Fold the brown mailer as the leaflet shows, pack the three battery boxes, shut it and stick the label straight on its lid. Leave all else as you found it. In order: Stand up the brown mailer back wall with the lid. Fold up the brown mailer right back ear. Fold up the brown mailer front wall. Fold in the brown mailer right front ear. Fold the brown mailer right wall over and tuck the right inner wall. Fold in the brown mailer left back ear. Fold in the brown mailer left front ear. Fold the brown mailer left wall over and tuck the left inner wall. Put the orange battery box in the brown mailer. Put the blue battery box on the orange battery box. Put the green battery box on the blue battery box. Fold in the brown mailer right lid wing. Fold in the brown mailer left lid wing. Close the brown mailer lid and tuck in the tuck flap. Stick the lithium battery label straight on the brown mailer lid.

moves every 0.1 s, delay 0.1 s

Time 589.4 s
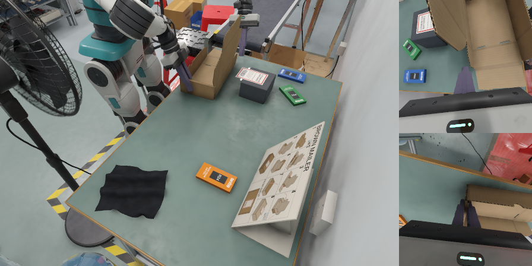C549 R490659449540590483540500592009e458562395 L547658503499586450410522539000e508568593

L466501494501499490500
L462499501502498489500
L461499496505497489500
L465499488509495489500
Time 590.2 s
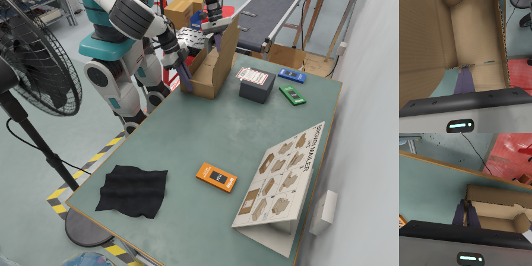C549 R490659449540590483540500592009e458562395 L525658498522589460415538537000e506571595

hold
hold
L501501500
hold
L501501500
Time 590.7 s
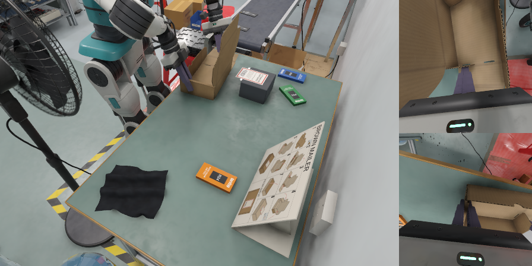C549 R490659449540590483540500592009e458562395 L526658498522589460415537537000e506571595

hold
hold
L494500484502499498500
L490500468504498495500e509514465
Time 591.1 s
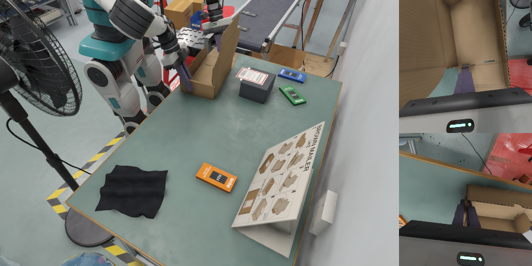C549 R490659449540590483540500592009e458562395 L526658498522589461415538537000e507572593

L494500462501498493500e508515462
L501497468498499493500
L499479483498500495500
L491460500500499499500
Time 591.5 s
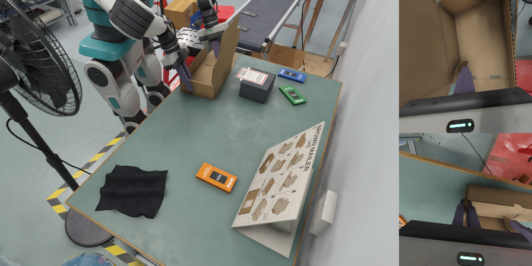C549 R490659449540590483540500592009e458562395 L524657484531587462418545536000e510576581

L480464517502496505500
L471479530504493511500
L466492537506491514500
L465499539507490515500
